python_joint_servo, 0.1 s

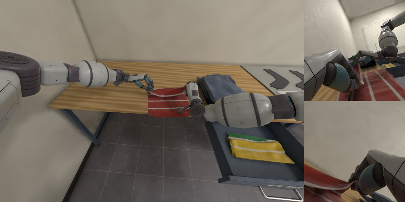R joints -57 134 51 111 -31 -77 129, 840 -193 876, 85 0 -53, 53 1 85, 0, tips 18 53 153, 32 63 155, 7 62 153. L joints 121 37 -121 70 16 58 81, 802 68 874, -20 -67 -71, -24 74 -63, 0, tips 18 -52 154, 29 -63 155, 5 -65 156. Torso joints 377. Base. Head 5 45. Camera 235 7 1330, 70 6 -71, 9 -100 0
right.servo_j([-1.003, 2.345, 0.883, 1.935, -0.547, -1.335, 2.245])
right.gripper.move(0.000)
right.move_thumb(0.018, 0.053, 0.153)
right.move_index(0.032, 0.063, 0.155)
right.move_middle(0.007, 0.062, 0.153)
left.servo_j([2.116, 0.643, -2.106, 1.230, 0.281, 1.020, 1.416])
left.gripper.move(0.000)
left.move_thumb(0.018, -0.052, 0.154)
left.move_index(0.029, -0.063, 0.155)
left.move_middle(0.005, -0.065, 0.156)
torso.move(0.377)
base.move(0.000, 0.000, 0.000)
head.move(0.087, 0.785)

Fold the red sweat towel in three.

right.servo_j([-1.005, 2.345, 0.882, 1.936, -0.550, -1.338, 2.246])
right.move_thumb(0.025, 0.083, 0.140)
right.move_index(0.028, 0.041, 0.145)
right.move_middle(0.007, 0.055, 0.150)
left.servo_j([2.109, 0.650, -2.100, 1.237, 0.287, 1.013, 1.407])
left.move_thumb(0.025, -0.084, 0.140)
left.move_index(0.029, -0.043, 0.146)
left.move_middle(0.006, -0.054, 0.150)
